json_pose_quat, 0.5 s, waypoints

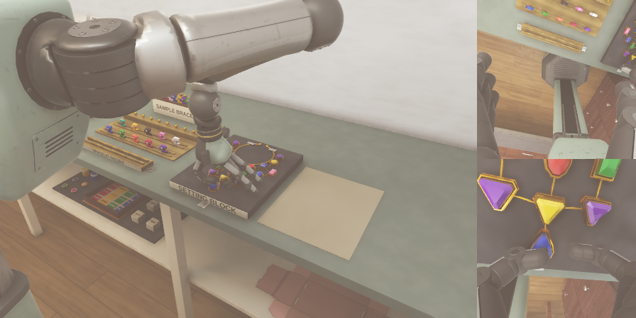R 389 -248 32, 1 -11 -99, 5 -99 11, 18, tips 0 -16 123, 23 102 129, 0 20 131, -23 102 129. L 540 144 495, 0 0 -100, 0 -100 0, 126, tips 0 76 145, 23 -74 147, 0 -74 147, -23 -74 147. Base. Camera -313 -558 589, 80 29 -53, 33 -94 -1
{"right": {"position": [0.389, -0.248, 0.032], "rotation": [0.054, 0.998, 0.025, 0.006], "gripper": 0.018, "thumb": [0.000, -0.016, 0.123], "index": [0.023, 0.102, 0.129], "middle": [0.000, 0.020, 0.131], "ring": [-0.023, 0.102, 0.129]}, "left": {"position": [0.540, 0.144, 0.495], "rotation": [0.000, -1.000, 0.000, 0.001], "gripper": 0.126, "thumb": [0.000, 0.076, 0.145], "index": [0.023, -0.074, 0.147], "middle": [0.000, -0.074, 0.147], "ring": [-0.023, -0.074, 0.147]}, "base": [0.000, 0.000, 0.000]}

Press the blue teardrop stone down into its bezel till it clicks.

{"right": {"position": [0.388, -0.251, 0.033], "rotation": [0.060, 0.998, 0.024, 0.004], "gripper": 0.037, "thumb": [0.000, -0.034, 0.134], "index": [0.023, 0.102, 0.130], "middle": [0.000, 0.025, 0.131]}, "left": {"position": [0.541, 0.143, 0.494]}}
